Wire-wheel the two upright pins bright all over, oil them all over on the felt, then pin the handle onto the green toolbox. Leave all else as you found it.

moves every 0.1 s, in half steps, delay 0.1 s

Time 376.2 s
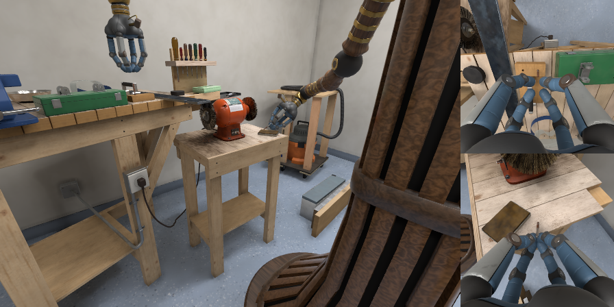C522 R566583566429567481530554579002t500489680i510500680m500511681r489500680e620496482 L401498484500600500506500400020t500520679i520500678m500480679r480500679e422429380

R501500498
R500502497
R498504499
R497506500
R497506500
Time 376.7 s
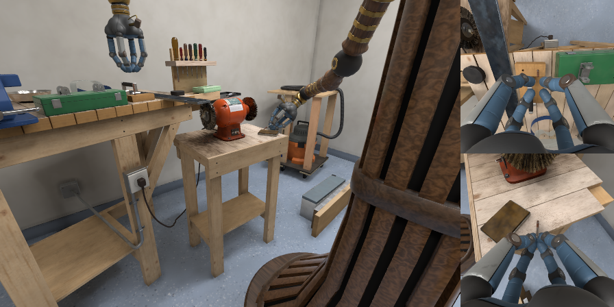C522 R566584566428567481530554579002t500489680i510500680m500511681r489500680e620495483 L401498484500600500506500400020t500520679i520500678m500480679r480500679e422429380

R498508499
R500508500
R500506500
R500504500
R501502498
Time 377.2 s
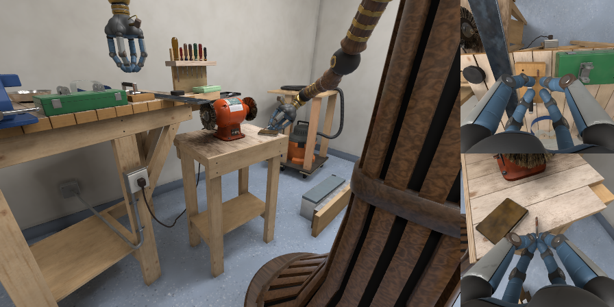C522 R565587567428567481530554579002t500489680i510500680m500511681r489500680e619494486 L401498484500600500506500400020t500520679i520500678m500480679r480500679e422429380

hold
hold
hold
hold
hold
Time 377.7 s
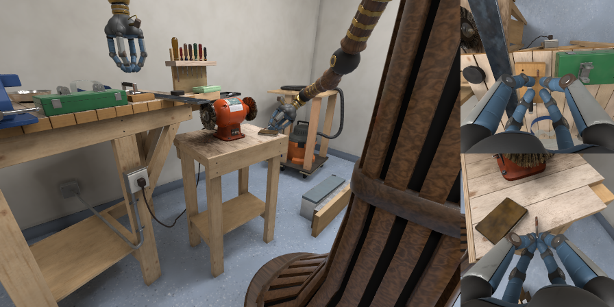C522 R565587567428567481530554579002t500489680i510500680m500511680r489500680e619493486 L401498484500600501506501400020t500520679i520500678m500480679r480500679e422429380

hold
hold
hold
hold
hold
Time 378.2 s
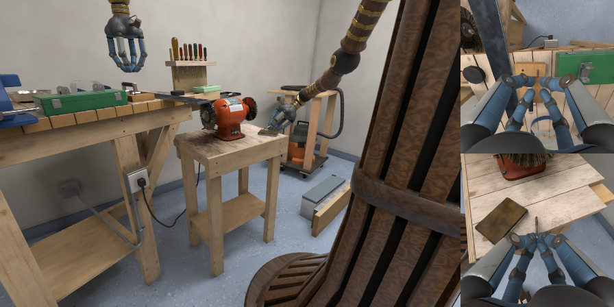C522 R565587567428567481530554579002t500489680i510500680m500511680r489500680e619493486 L401498484500600501506501400020t500520679i520500678m500480679r480500679e422429380

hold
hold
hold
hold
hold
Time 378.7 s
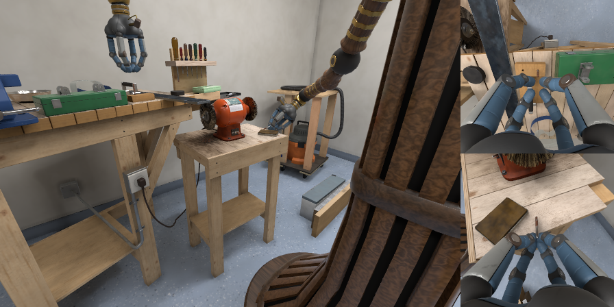C522 R565587567428567481530554579002t500489680i510500680m500511680r489500680e619493486 L401498484500600501506500400020t500520679i520500678m500480679r480500679e422429380

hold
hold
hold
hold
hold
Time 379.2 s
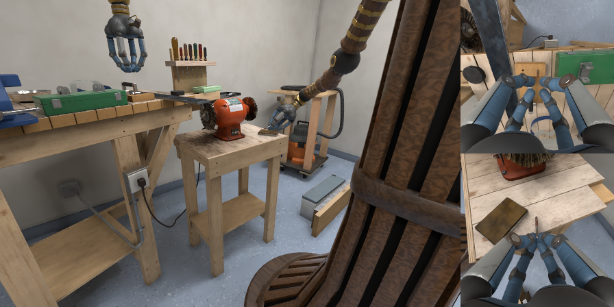C522 R565587567428567481530554579002t500489680i510500680m500511680r489500680e619493486 L401498484500600501506500400020t500520679i520500678m500480679r480500679e422429380

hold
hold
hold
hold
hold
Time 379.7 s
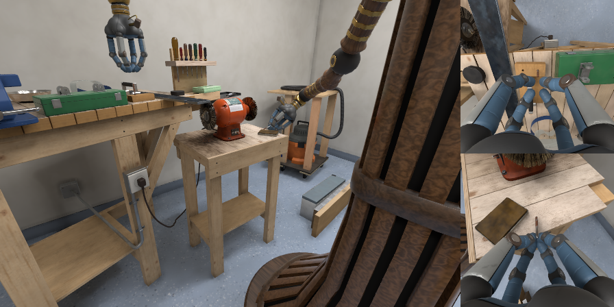C522 R565587567428567481530554579002t500489680i510500680m500511680r489500680e619493486 L401498484500600501506501400020t500520679i520500678m500480679r480500679e422429380

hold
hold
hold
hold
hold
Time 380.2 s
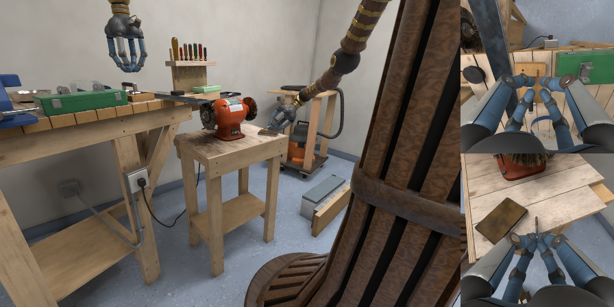C522 R565587567428567481530554579002t500489680i510500680m500511680r489500680e619493486 L401498484500600501506501400020t500520679i520500678m500480679r480500679e422429380

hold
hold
R504502498
R506502500
R507504501
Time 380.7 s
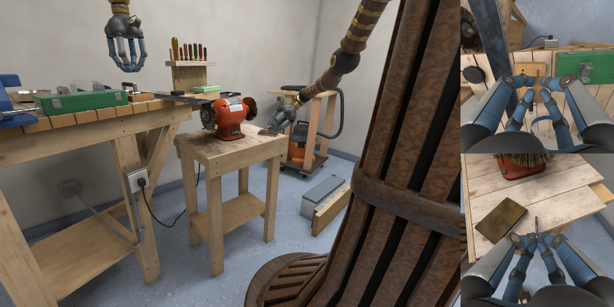C522 R565587567428567481530554579002t500488680i510499680m500511680r489499680e619493487 L401498484500600501506501400020t500520679i520500678m500480679r480500679e422429380

R507506501
R507508501
R504506501i490501495m500490495r511501495
R503504500t500505498i492501496m501492496r509500496
R503504497
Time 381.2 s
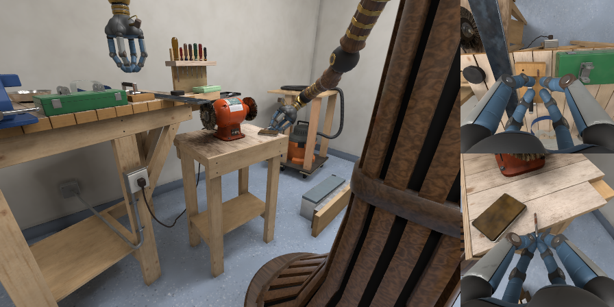C522 R567589568428567481530554579002t500489680i510499680m499511681r489500681e620491489 L401498484500600500506500400020t500520679i520500678m500480679r480500679e422429380

R503504497t500505497r509500495
R503506497t500506497m500491495
R500506497
R501504498
R501502498
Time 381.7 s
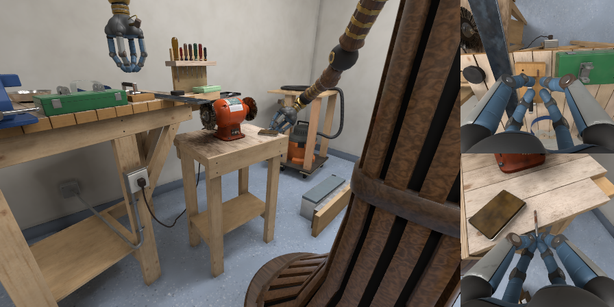C522 R567591568428567481530554579002t500489680i510500681m500511681r489500681e619489491 L401498484500600500506500400020t500520679i520500678m500480679r480500679e422429380

R504500498
R510500498
R516500500i491500495m500490495r510500495
R517498501i490500495
R512496502t500507496i489500494m500489494r511500494
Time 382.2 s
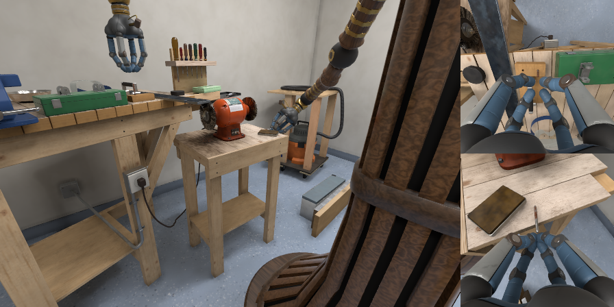C522 R569592569428567481530554579003t500489680i510500681m500511681r489500681e620487494 L401498484500600501506500400020t500520679i520500678m500480679r480500679e422429380

R506496500t500508496i488500494m500488494r512500494
Rm500487493r513500493
Rt500505497i491500495m500491495r509500495
Rr509501495
Ri492501495
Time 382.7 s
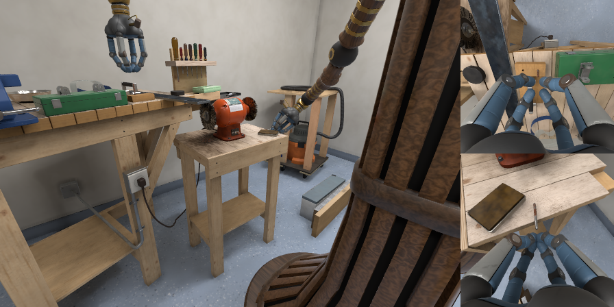C522 R570592569428567481530554579003t500489680i510500681m500511681r489500681e621486496 L401498484500600500506500400020t500520679i520500678m500480679r480500679e422429380

hold
Rt500505497m499491495r508500495
R501494496
R500494494m499492495
Ri492501496
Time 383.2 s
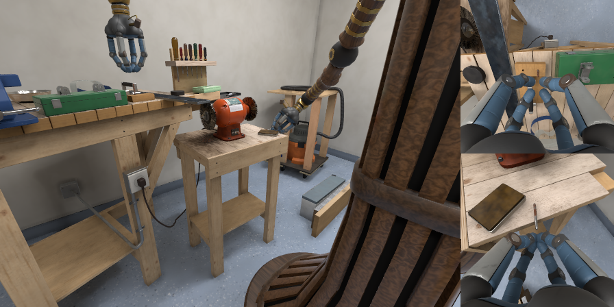C522 R571592569429567481530554579003t500489680i510500680m499511681r489500680e621486495 L401498484500600500506500400020t500520679i520500678m500480679r480500679e422429380

Rt500504497r508500496
Ri493501496m499492496
hold
hold
hold
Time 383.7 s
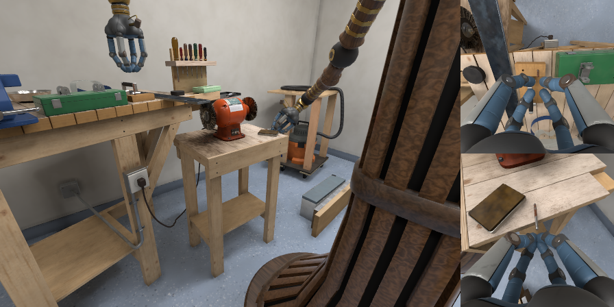C522 R570592569429567481530554579003t500488679i510500680m499512680r489500680e621487495 L401498484500600500506500400020t500520679i520500678m500480679r480500679e422429380

hold
hold
R501496496t500504498i493500496m498493496
hold
Rr507499496
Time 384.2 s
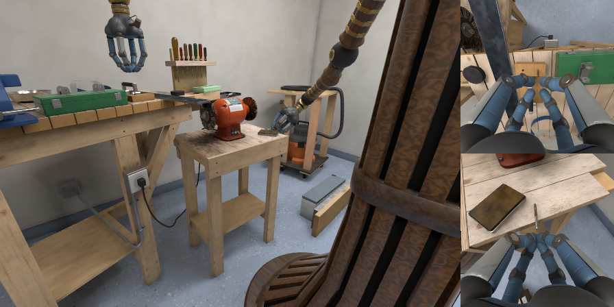C522 R570592569428567481530554579003t500488679i510500680m499511680r489500680e621487495 L401498484500600500506500400020t500520679i520500678m500480679r480500679e422429380

Rm499493496
Ri494501497
hold
Rt500504497
hold
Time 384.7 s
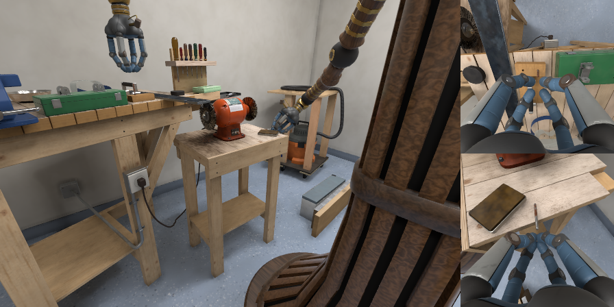C522 R570592569428567481530554579003t500488679i510500680m499511680r489499680e621487495 L401498484500600500506500400020t500520679i520500678m500480679r480500679e422429380

Rr507500496
Rt500503498
Rm499494496
hold
hold
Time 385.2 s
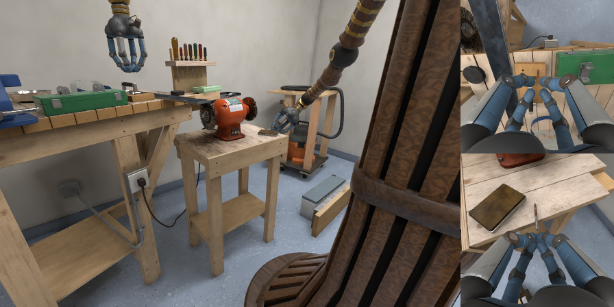C522 R570592569428567481530554579004t500488679i510500680m499511680r489499680e621487495 L401498484500600500506500400020t500520679i520500678m500480679r480500679e422429380

hold
Rm500494497
Rr506499497
Ri495501497
hold
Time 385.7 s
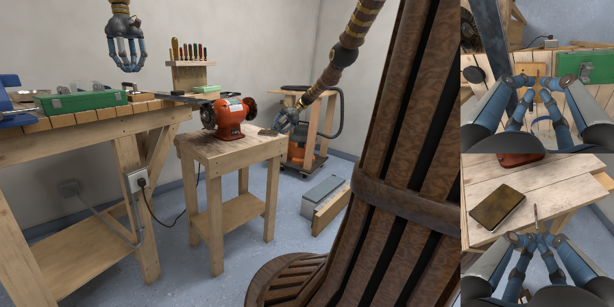C522 R570592569428567481530554579004t500488679i510500680m499512680r489499680e621487495 L401498484500600500506500400020t500520679i520500678m500480679r480500679e422429380

hold
Ri495501497
Rr506500497
Rt500503498
hold
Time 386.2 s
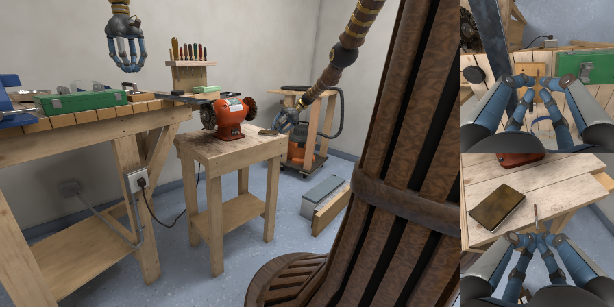C522 R570592569428567481530554579004t500488679i511500680m499512680r489499680e621487495 L401498484500600500506500400020t500520679i520500678m500480679r480500679e422429380

hold
Rm499494497
hold
hold
Ri495500497
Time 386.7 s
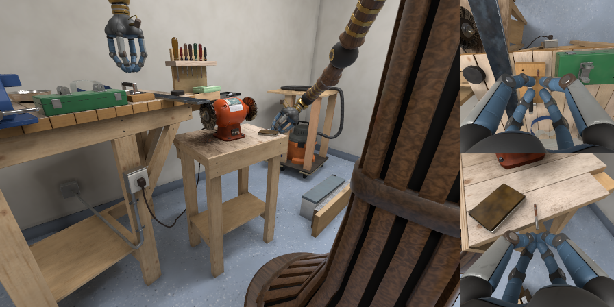C522 R570592569428567481530554579004t500487678i511500680m499512680r489499680e621487495 L401498484500600500506500400020t500520679i520500678m500480679r480500679e422429380

Rr505500497
hold
Rt500503498
hold
Ri495501497
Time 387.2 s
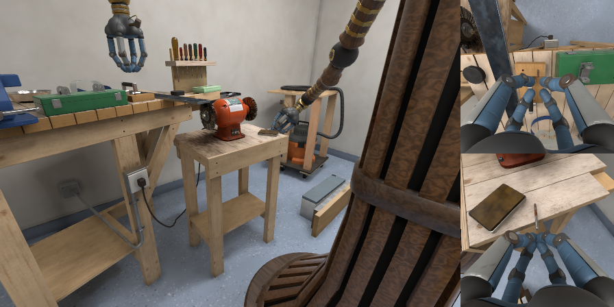C522 R570592569428567481530554579004t500487678i511500679m499511680r489499680e621487495 L401498484500600500506500400020t500520679i520500678m500480679r480500679e422429380

Rm500495497
hold
hold
hold
hold
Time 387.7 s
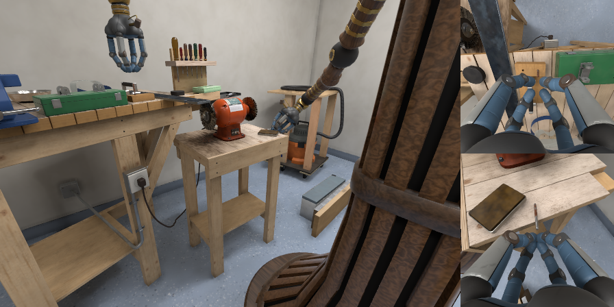C522 R570592569428567481530554579004t500487678i511500679m499511679r489499680e621487495 L401498484500600500506500400020t500520679i520500678m500480679r480500679e422429380

hold
Rt500502498
Rr505501497
hold
hold
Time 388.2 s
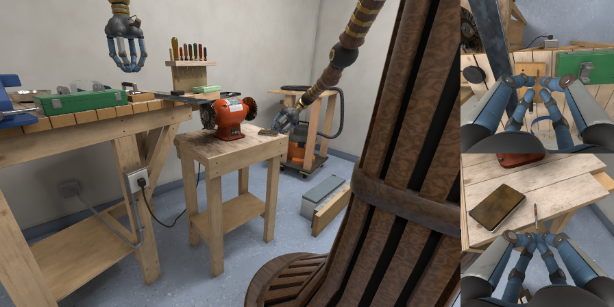C522 R570592569428567481530554579005t500487678i511500679m499511679r489499679e621487495 L401498484500600500506500400020t500520679i520500678m500480679r480500679e422429380

hold
hold
hold
Rt500503499
hold
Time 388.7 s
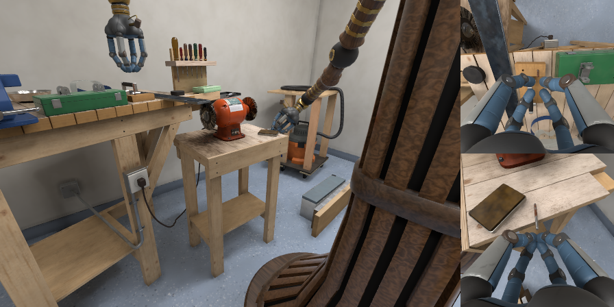C522 R570592569428567481530554579005t500487678i511500679m499511679r489499679e621487495 L401498484500600500506500400020t500520679i520500678m500480679r480500679e422429380

Ri496500497
Rr505500497
Rm500496497
R500492497502498501500t500499499i499500499m500499498r501500498
R500490497503496503500t500493500i507501500m500508500r493500500
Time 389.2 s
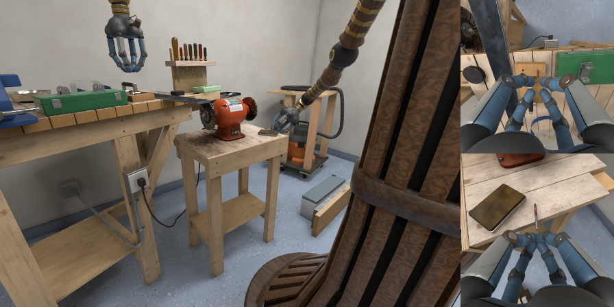C522 R570592569428567481530554579005t500487678i511500679m499511679r489499679e621487495 L401498484500600500506500400020t500520679i520500678m500480679r480500679e422429380

R501486498506492502500t500488500i514500500m500513500r487500500
R503482497507488504500i513501501m500513501r487501501
R503480497509486505500i509500501m500508501r491501501
R500482497510486506500t500499501i503500501r497501501
R497482497508488506500t500501501i499500500m500499500r501500500
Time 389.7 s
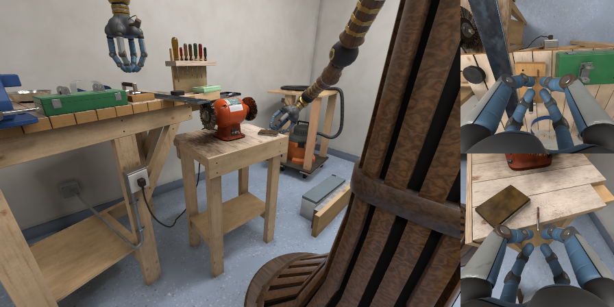C522 R571588569428566478518548586029t500475678i524500679m499524679r475500679e621486496 L401498484500600500506500400020t500520679i520500678m500480679r480500679e422429380

R495484496506490505500t500502501
R490488494505492504500t500502500m500498500
R485492490i499500500r501500500
R481494489t500501500i499500500r501500500
R479496487t500501500m501499500r501500500
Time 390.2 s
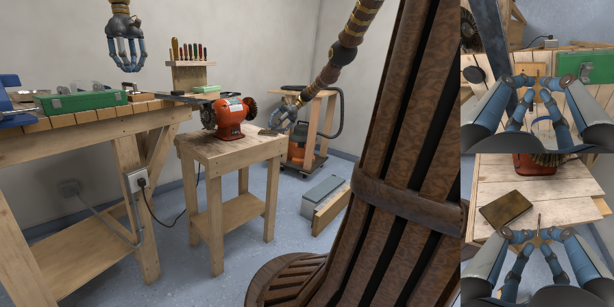C522 R568586569427564476512546588026t500477679i523500679m499523679r477500679e620485497 L401498484500600500506500400020t500520679i520500678m500480679r480500679e422429380

R482496490i499500500r501500500
R485498493t500501500i499500500
R488498492t500501500i499500500m500499500r502500500
R490496494i499500500
hold
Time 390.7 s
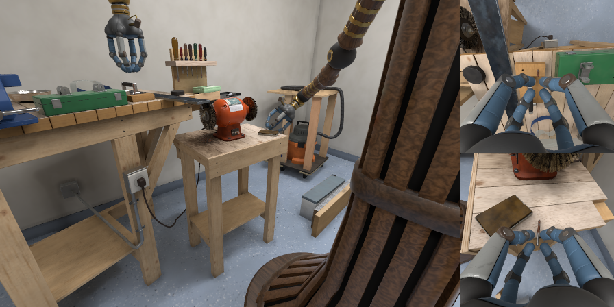C522 R563586567427564476512546588023t500479679i522500679m500522679r479500679e618488494 L401498484500600500506500400020t500520679i520500678m500480679r480500679e422429380

hold
hold
hold
hold
hold
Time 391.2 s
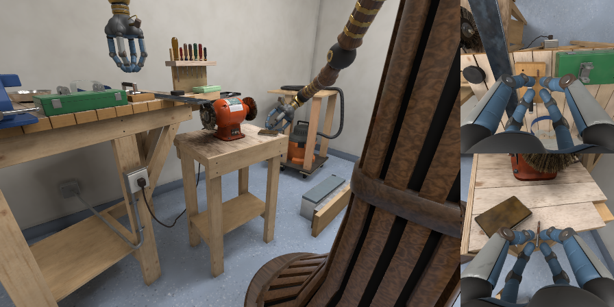C522 R563586567427564476512546588023t500479679i521500679m500521679r480500679e618488493 L401498484500600500506500400020t500520679i520500678m500480679r480500679e422429380

hold
hold
hold
hold
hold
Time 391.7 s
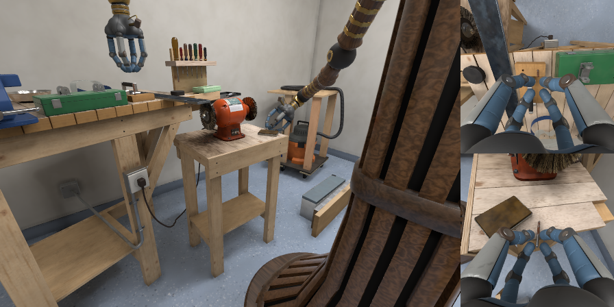C522 R563586567427564476512546588023t500479679i521500679m500521679r480500679e618488493 L401498484500600500506500400020t500520679i520500678m500480679r480500679e422429380

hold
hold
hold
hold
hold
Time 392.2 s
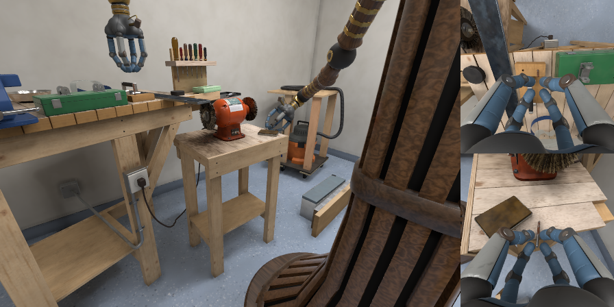C522 R563586567427564476512546588023t500479679i521500679m500521679r480500679e618488493 L401498484500600500506500400020t500520679i520500678m500480679r480500679e422429380

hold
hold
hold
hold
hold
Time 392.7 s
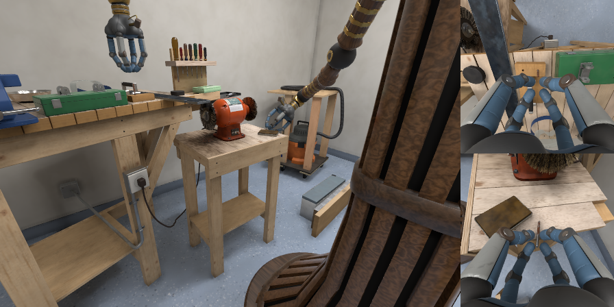C522 R563586567427564476512546588023t500479679i521500679m500521679r480500679e618488493 L401498484500600500506500400020t500520679i520500678m500480679r480500679e422429380

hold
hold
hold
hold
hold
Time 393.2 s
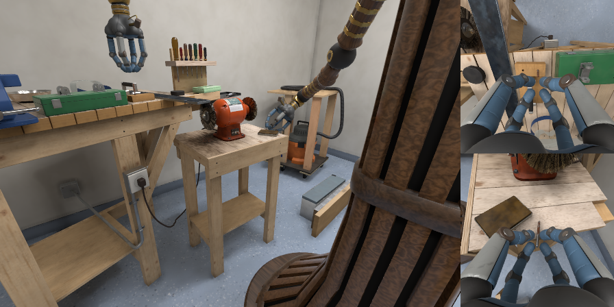C522 R563586567427564476512546588023t500479679i521500679m500521679r480500679e618488493 L401498484500600500506500400020t500520679i520500678m500480679r480500679e422429380

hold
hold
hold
Ri499500499m500499499r502500499
Rt500502499i496500498m500496498r504500498
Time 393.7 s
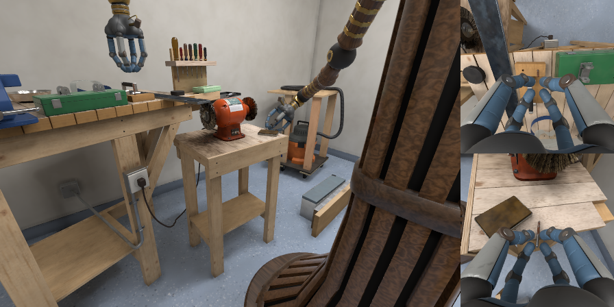C522 R563586567427564476512546588023t500479679i521500679m500521679r480500679e618488493 L401498484500600500506500400020t500520679i520500678m500480679r480500679e422429380

Rt500502500i498500500m500497500r503500500
Rt500502499i498500499m500498499r502500499
Rm500499499r502500499
Rt500499500i501500500m500499500r500501500
Rt500501500i499500500m500498500r502500500
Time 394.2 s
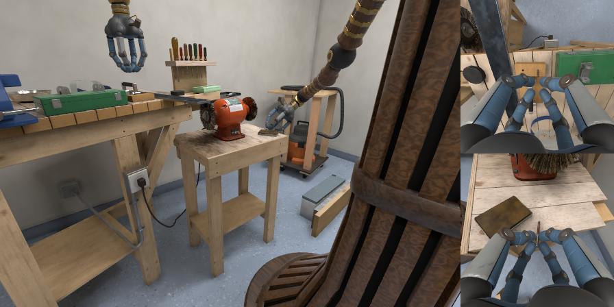C522 R563586567427564476512546588017t500481678i518500677m500518677r484500678e618488493 L401498484500600500506500400020t500520679i520500678m500480679r480500679e422429380

hold
Rr502500499
Rt500501501i500500501m500500501r499500501
Rt500501500i499500500m500499500r501500500
Rr502500500
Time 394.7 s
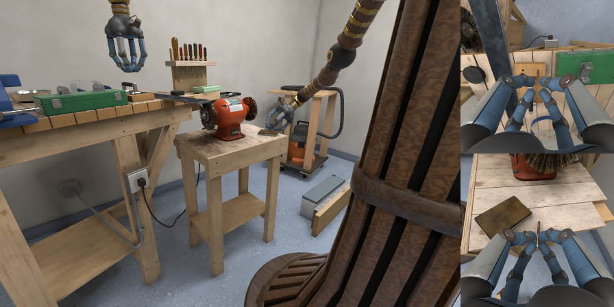C522 R563586567427564476512546588015t500482679i518500678m500517678r484500678e618488493 L401498484500600500506500400020t500520679i520500678m500480679r480500679e422429380

Rt500501499i498500499m500497499r502500499
Rt500500501i500500501m500501501r498500501
Rt500500501
hold
hold
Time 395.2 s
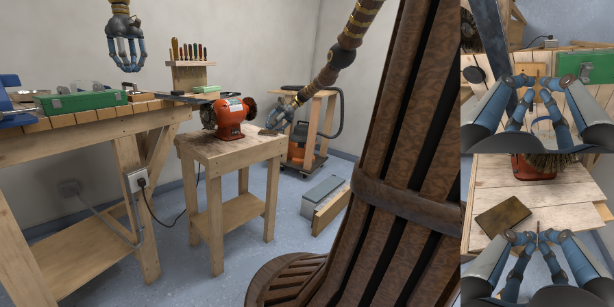C522 R563586567427564476512546588014t500483679i517500679m500517679r484500679e618488493 L401498484500600500506500400020t500520679i520500678m500480679r480500679e422429380

hold
hold
hold
hold
hold
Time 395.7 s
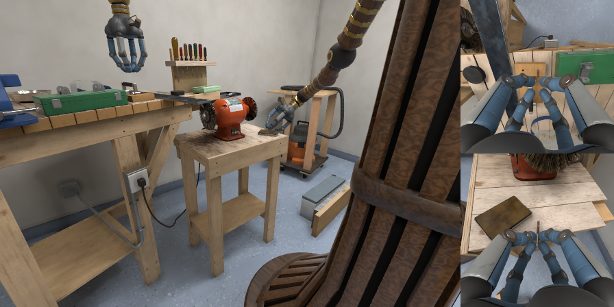C522 R563586567427564476512546588014t500483679i517500679m500517679r483500679e618488493 L401498484500600500506500400020t500520679i520500678m500480679r480500679e422429380

hold
hold
hold
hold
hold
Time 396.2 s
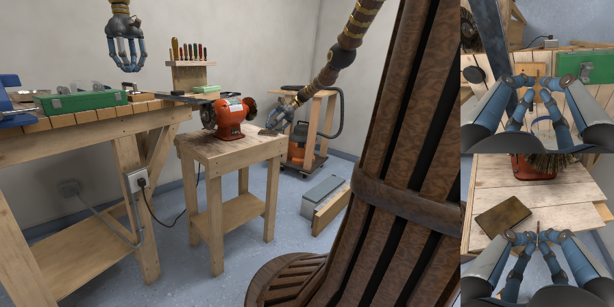C522 R563586567427564476512546588014t500483679i517500679m500517679r483500679e618488493 L401498484500600500506500400020t500520679i520500678m500480679r480500679e422429380

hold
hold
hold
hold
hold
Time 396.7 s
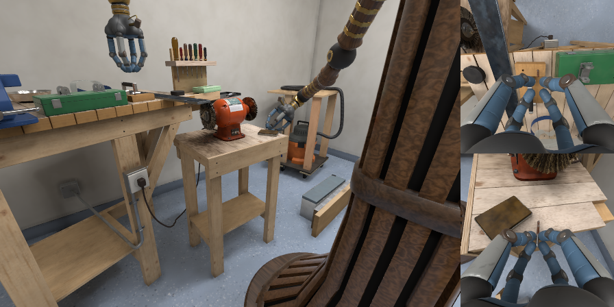C522 R563586567427564476512546588014t500483679i517500679m500517679r483500679e618488493 L401498484500600500506500400020t500520679i520500678m500480679r480500679e422429380

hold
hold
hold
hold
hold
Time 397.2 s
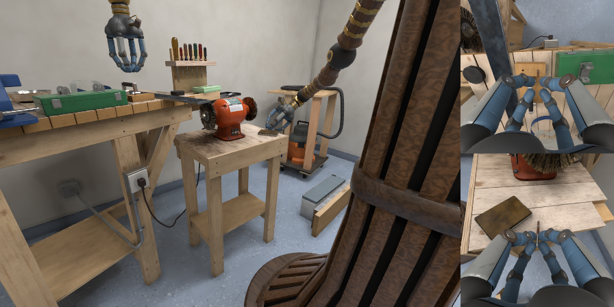C522 R563586567427564476512546588014t500483679i517500679m500517679r483500679e618488493 L401498484500600500506500400020t500520679i520500678m500480679r480500679e422429380

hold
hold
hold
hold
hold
